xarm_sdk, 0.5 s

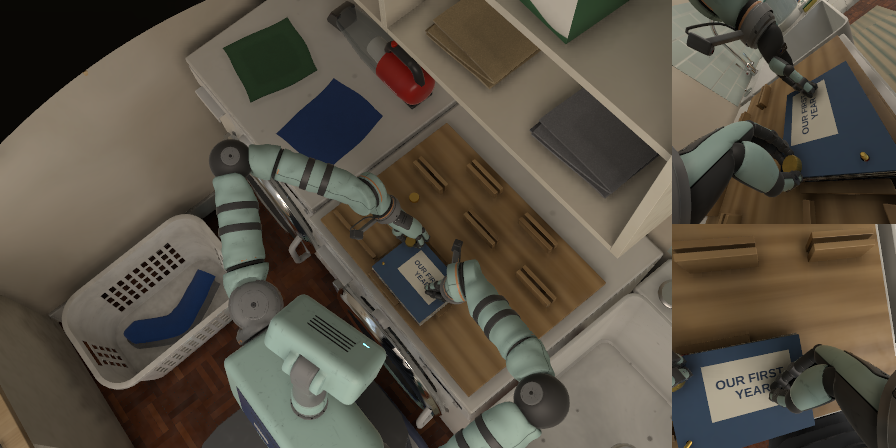R 424 90 911, -41 67 -62, 32 -53 -79, 0, tips 13 33 104, 18 42 105, 4 36 103. L 463 209 912, -1 1 -100, -54 84 1, 18, tips 14 -25 104, 20 -56 105, 5 -55 105. Base. Camera 144 -268 2485, 13 36 -92, 78 -61 -13
right.set_servo_cartesian([424.1, 90.4, 911.2, -128.2, 0.2, 31.4])
right.set_gripper_position(0)
right.move_thumb(13.3, 33.3, 104.0)
right.move_index(17.9, 41.5, 105.1)
right.move_middle(3.8, 36.5, 102.9)
left.set_servo_cartesian([462.9, 209.5, 912.4, 179.2, -0.2, -147.1])
left.set_gripper_position(187)
left.move_thumb(13.7, -25.2, 103.9)
left.move_index(19.7, -56.0, 104.7)
left.move_middle(5.1, -54.9, 104.8)
base.move(0.0, 0.0, 0.0)

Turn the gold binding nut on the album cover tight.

right.set_servo_cartesian([424.3, 90.7, 908.6, -127.8, 0.1, 31.4])
right.move_thumb(13.9, 36.3, 103.0)
right.move_index(17.0, 38.8, 104.3)
right.move_middle(2.8, 41.0, 104.6)
left.set_servo_cartesian([463.6, 208.1, 912.8, 180.0, -0.1, -199.2])
left.set_gripper_position(193)
left.move_thumb(14.1, -23.9, 104.0)
left.move_index(19.9, -57.1, 104.7)
left.move_middle(5.1, -55.8, 105.0)
base.move(-0.1, 0.0, 0.0)
